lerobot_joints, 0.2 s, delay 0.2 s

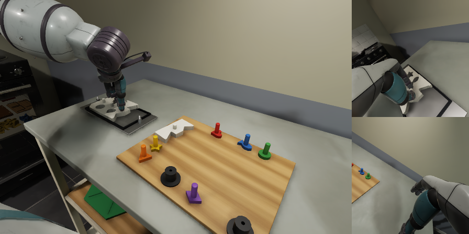R joints 10 66 83 126 80 -114 25, 383 -623 231, 1 0 -100, 94 -34 0, 119, tips 21 -14 152, 30 130 154, 6 130 155. L joints 146 32 -107 119 71 -102 138, 698 85 50, 10 -3 -99, -61 -79 -3, 0, tips 22 -44 153, 24 -71 155, 9 -55 79. Torso joints 278. Camera 175 -281 362, 83 24 -51, 29 -96 3
{"right_j1.pos": 9.8, "right_j2.pos": 66.4, "right_j3.pos": 83.4, "right_j4.pos": 125.9, "right_j5.pos": 79.9, "right_j6.pos": -114.2, "right_j7.pos": 25.0, "right_grip.pos": 100, "right_thumb_x.pos": 21.3, "right_thumb_y.pos": -13.6, "right_thumb_z.pos": 151.9, "right_index_x.pos": 29.9, "right_index_y.pos": 129.6, "right_index_z.pos": 153.6, "right_middle_x.pos": 5.8, "right_middle_y.pos": 130.3, "right_middle_z.pos": 154.5, "left_j1.pos": 146.3, "left_j2.pos": 32.3, "left_j3.pos": -107.1, "left_j4.pos": 119.1, "left_j5.pos": 71.5, "left_j6.pos": -101.6, "left_j7.pos": 137.6, "left_grip.pos": 0, "left_thumb_x.pos": 21.6, "left_thumb_y.pos": -43.6, "left_thumb_z.pos": 153.2, "left_index_x.pos": 24.2, "left_index_y.pos": -71.2, "left_index_z.pos": 155.1, "left_middle_x.pos": 8.8, "left_middle_y.pos": -55.4, "left_middle_z.pos": 79.2, "t1.pos": 278.0}

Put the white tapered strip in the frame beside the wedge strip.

{"right_j1.pos": 9.8, "right_j2.pos": 66.4, "right_j3.pos": 83.5, "right_j4.pos": 126.0, "right_j5.pos": 80.0, "right_j6.pos": -114.3, "right_j7.pos": 25.0, "right_grip.pos": 100, "right_thumb_x.pos": 21.2, "right_thumb_y.pos": -13.5, "right_thumb_z.pos": 151.9, "right_index_x.pos": 30.0, "right_index_y.pos": 129.5, "right_index_z.pos": 153.6, "right_middle_x.pos": 5.7, "right_middle_y.pos": 130.2, "right_middle_z.pos": 154.5, "left_j1.pos": 145.8, "left_j2.pos": 31.3, "left_j3.pos": -107.1, "left_j4.pos": 116.8, "left_j5.pos": 73.8, "left_j6.pos": -102.4, "left_j7.pos": 134.7, "left_grip.pos": 0, "left_thumb_x.pos": 22.6, "left_thumb_y.pos": -52.7, "left_thumb_z.pos": 150.4, "left_index_x.pos": 25.4, "left_index_y.pos": -62.1, "left_index_z.pos": 152.3, "left_middle_x.pos": 8.8, "left_middle_y.pos": -55.4, "left_middle_z.pos": 79.1, "t1.pos": 278.0}
